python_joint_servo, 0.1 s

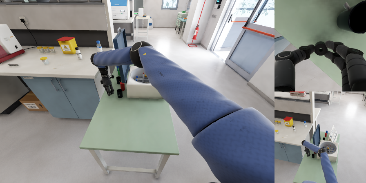R joints 94 -7 -124 45 -67 27 -64, 974 99 55, 0 -1 -100, -86 -51 0, 25, tips 0 -25 176, 15 22 178, -15 22 178. Torso joints 633. Base. Head -11 40. Camera 142 -18 738, 75 -15 -65, -19 -98 0
arm.servo_j([1.649, -0.117, -2.172, 0.790, -1.170, 0.465, -1.122])
arm.gripper.move(0.025)
arm.move_thumb(0.000, -0.025, 0.176)
arm.move_index(0.015, 0.022, 0.178)
arm.move_middle(-0.015, 0.022, 0.178)
torso.move(0.633)
base.move(0.000, 0.000, 0.000)
head.move(-0.192, 0.698)

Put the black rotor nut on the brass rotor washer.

arm.servo_j([1.656, -0.114, -2.169, 0.797, -1.174, 0.465, -1.120])
arm.gripper.move(0.010)
arm.move_thumb(0.000, -0.012, 0.171)
arm.move_index(0.015, 0.010, 0.174)
arm.move_middle(-0.015, 0.012, 0.174)
head.move(-0.190, 0.698)
